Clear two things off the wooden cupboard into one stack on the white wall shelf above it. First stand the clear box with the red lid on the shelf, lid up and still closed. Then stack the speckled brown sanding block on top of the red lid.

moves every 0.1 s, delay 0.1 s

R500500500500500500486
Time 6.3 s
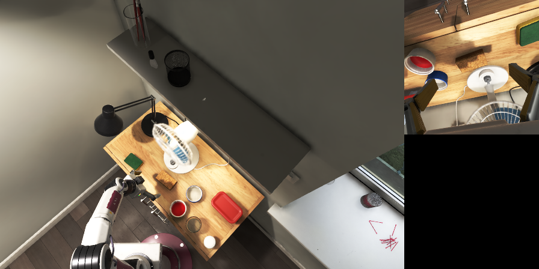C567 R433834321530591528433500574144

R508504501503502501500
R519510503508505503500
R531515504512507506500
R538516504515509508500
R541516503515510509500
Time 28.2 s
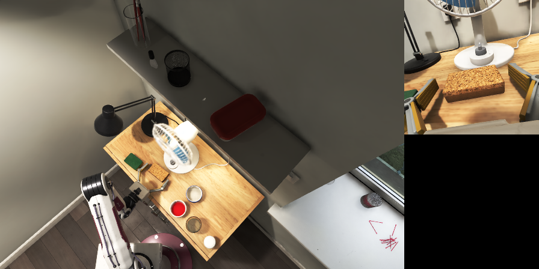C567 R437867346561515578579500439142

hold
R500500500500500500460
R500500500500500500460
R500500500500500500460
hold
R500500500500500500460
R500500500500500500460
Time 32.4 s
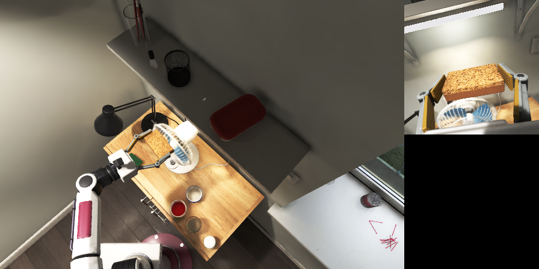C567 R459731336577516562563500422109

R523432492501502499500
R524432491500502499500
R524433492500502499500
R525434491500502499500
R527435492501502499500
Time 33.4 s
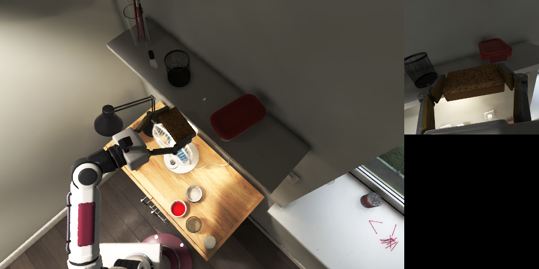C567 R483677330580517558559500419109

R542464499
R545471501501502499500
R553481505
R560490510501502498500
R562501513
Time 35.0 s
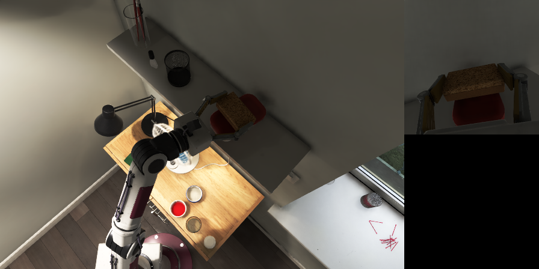C567 R524668337582516556556500417109

R507511505
R503510502
R501509500
hold
R500503499
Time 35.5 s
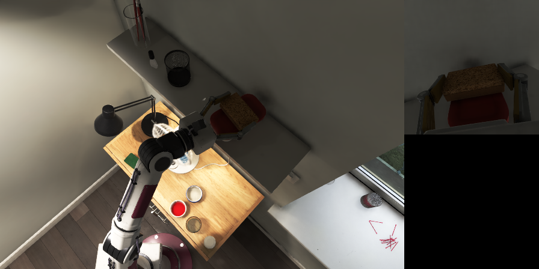C567 R527673339582515555556500417109

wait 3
R500502501499500500535
hold
hold
R500501501500500500500
hold
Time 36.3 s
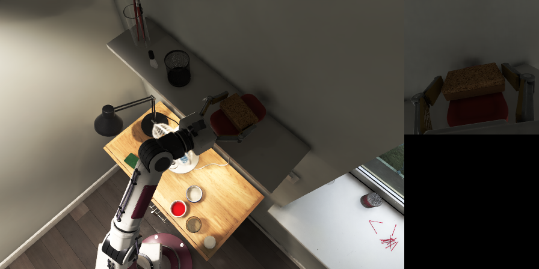C567 R527673339582516555556500417144

hold
R496498496
R487495491
R475492483
R464491477
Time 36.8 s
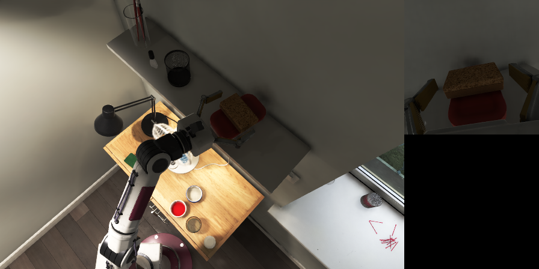C567 R523672336582515555556500417144

R458491472
R455492470
R457494471
R460495473
R467496477
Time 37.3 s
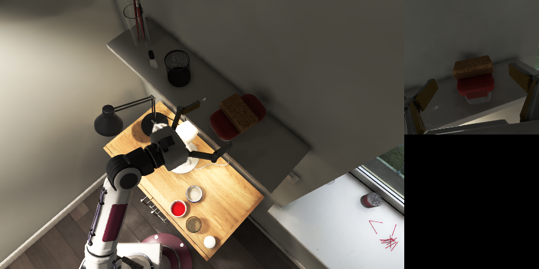C567 R507669326582515555556500417144

R473497482
R482498488
R490499493
hold
R499500499
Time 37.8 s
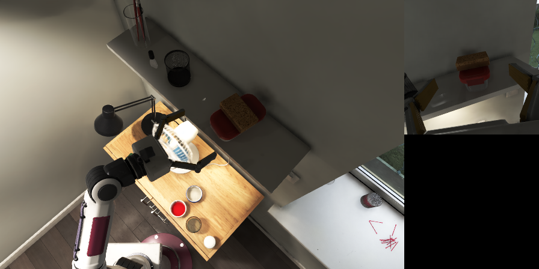C567 R498668319582515555556500417144

hold
hold
hold
hold
hold
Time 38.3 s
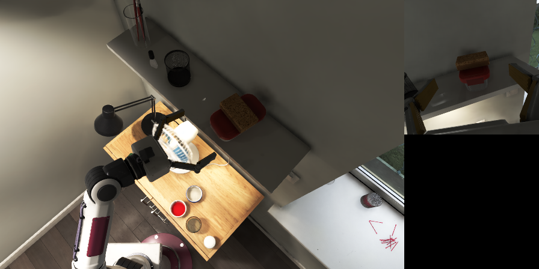C567 R498668319582516555556500417144

hold
hold
hold
hold
hold
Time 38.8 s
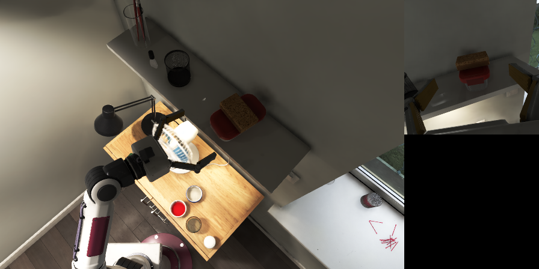C567 R498668319582516555556500417144

done
